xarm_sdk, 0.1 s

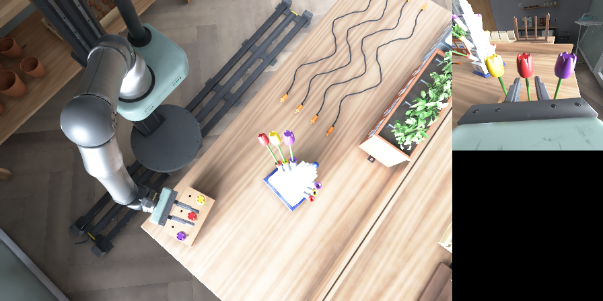R 517 -214 115, 91 33 -23, 34 -94 1, 30. Base. Camera 632 -172 1038, -18 20 -96, 77 64 -1
arm.set_servo_cartesian([517.3, -213.6, 114.9, 176.3, -76.7, 23.8])
arm.set_gripper_position(229)
base.move(0.0, 0.0, 0.0)

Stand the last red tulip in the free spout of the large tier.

arm.set_servo_cartesian([522.4, -211.9, 113.9, 176.2, -76.7, 23.8])
base.move(0.0, 0.2, 0.0)
